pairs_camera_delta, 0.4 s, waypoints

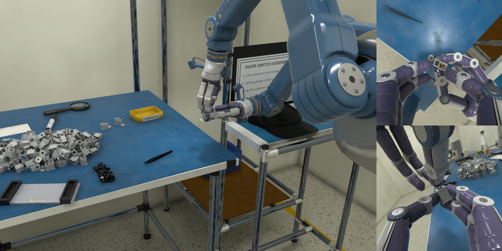R 67 -32 1172, -89 18 -43, -44 -5 89, 2, tips 0 -6 143, 12 17 148, -12 9 146. L 63 -60 1156, -12 88 46, 43 -37 82, 20, tips 0 17 139, 12 -20 143, -12 -21 143. Camera 564, 1 -92 -40

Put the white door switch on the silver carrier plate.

R: position x=+0 y=+0 z=+0 grip=-2 thumb thumb_x=+0 thumb_y=+11 thumb_z=-6 index index_x=+0 index_y=-13 index_z=-4 middle middle_x=+0 middle_y=-3 middle_z=-1 | L: position x=-1 y=+2 z=+1 rotation rx=+2.3 ry=-0.2 rz=-2.1 grip=+15 thumb thumb_x=+0 thumb_y=+9 thumb_z=+7 index index_x=+0 index_y=-6 index_z=+4 middle middle_x=+0 middle_y=-5 middle_z=+3
